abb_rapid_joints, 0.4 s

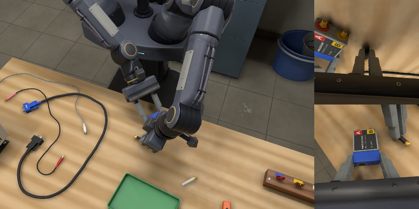R joints -27 60 18 98 43 -20 109, 488 222 820, 49 60 -63, 77 -64 0, 49. L joints 12 49 1 65 9 70 70, 580 227 823, -5 -50 -86, 100 -10 0, 7. Torso joints 419. Camera 960 388 1605, -54 -17 -82, -32 95 1
T_ROB_R: MoveAbsJ [-27.0,60.0,18.2,97.6,43.1,-19.6,108.7], vmax, fine, tool0;
T_ROB_R: g_MoveTo 49.1;
T_ROB_L: MoveAbsJ [12.2,49.2,0.6,65.3,9.3,70.5,69.6], vmax, fine, tool0;
T_ROB_L: g_MoveTo 7.0;
Set_torso [418.7];

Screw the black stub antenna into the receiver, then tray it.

T_ROB_R: MoveAbsJ [-22.7,55.6,20.4,101.0,39.9,-15.2,107.3], vmax, fine, tool0;
T_ROB_R: g_MoveTo 39.2;
T_ROB_L: MoveAbsJ [10.0,44.3,-0.5,63.2,9.0,77.3,74.1], vmax, fine, tool0;
T_ROB_L: g_MoveTo 0.4;
